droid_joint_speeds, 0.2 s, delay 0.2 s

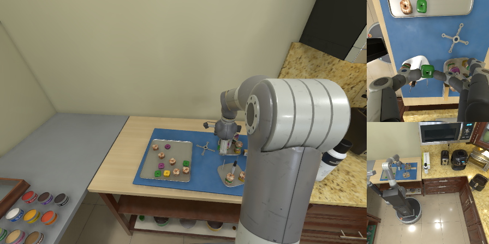R joints -1 15 -9 108 -15 66 -15, 549 -58 162, 1 0 -100, 97 -22 1, 25, tips 0 -26 158, 30 102 173, 0 22 161, -30 100 173. Torso joints 732. Base. Head -2 39. Camera 26 154 753, 78 -3 -63, -4 -100 0

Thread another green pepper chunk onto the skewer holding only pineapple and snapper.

[0.28, -0.17, -0.19, 0.30, 0.04, -0.14, -0.20, 0.93, 0.000, 0.000, 0.000, 0.000, 0.000, 0.000, 0.000, 0.000, 0.000, 0.000, 0.000, 0.000, 0.000, 0.000, 0.000, 0.00, 0.00, 0.00]
